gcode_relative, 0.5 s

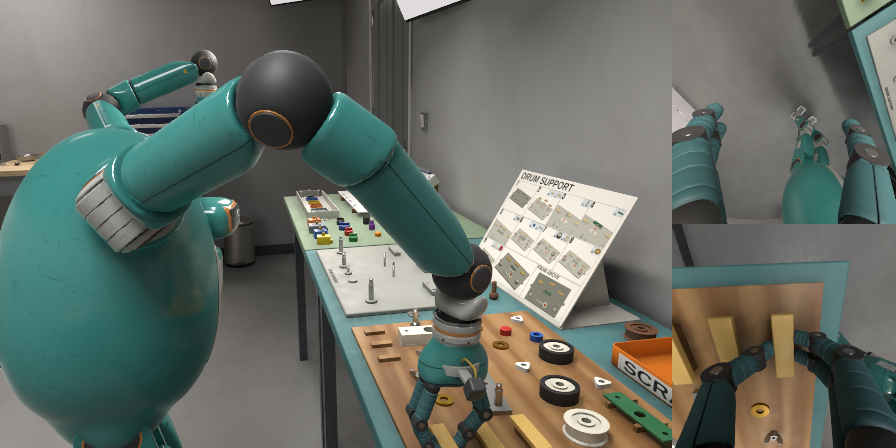R 332 -502 22, -6 0 -100, -97 25 6, 15, tips 0 -17 145, 12 16 147, -12 15 146. L 261 542 326, -1 2 -100, 65 -76 -2, 126, tips 0 75 145, 12 -74 147, -12 -74 147. Base. Camera -42 -995 469, 40 88 -24, 91 -42 -2

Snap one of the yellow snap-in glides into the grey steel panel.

T1 G91 G1 X0.5 Y0.0 Z46.3 A0.0 B0.0 C0.0 S0.9
